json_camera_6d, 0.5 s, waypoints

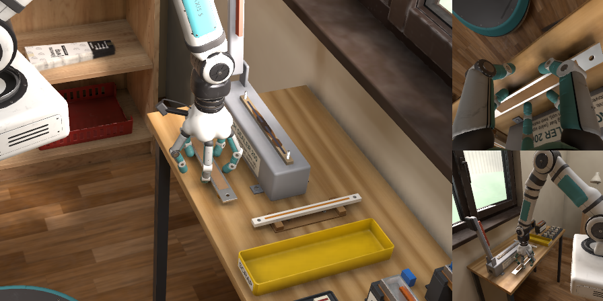R -45 25 1590, -7 77 63, 92 -19 34, 77, tips 0 -47 147, 43 -17 147, 27 37 147, -27 37 147, -42 -17 147. Base. Camera 1051, 7 -77 -63
{"arm": {"position": [-0.045, 0.025, 1.590], "rotation": [-0.384, -0.606, 0.697, 0.921, -0.190, 0.342], "gripper": 0.077, "thumb": [0.000, -0.047, 0.147], "index": [0.043, -0.017, 0.147], "middle": [0.027, 0.037, 0.147], "ring": [-0.027, 0.037, 0.147], "little": [-0.042, -0.017, 0.147]}, "base": [0.000, 0.000, 0.000]}

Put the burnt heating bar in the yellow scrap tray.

{"arm": {"position": [-0.044, 0.022, 1.588], "rotation": [-0.384, -0.606, 0.697, 0.920, -0.190, 0.342], "gripper": 0.084, "thumb": [0.000, -0.050, 0.147], "index": [0.048, -0.016, 0.147], "middle": [0.030, 0.041, 0.147], "ring": [-0.030, 0.041, 0.147], "little": [-0.047, -0.015, 0.147]}, "base": [0.000, -0.001, 0.000]}
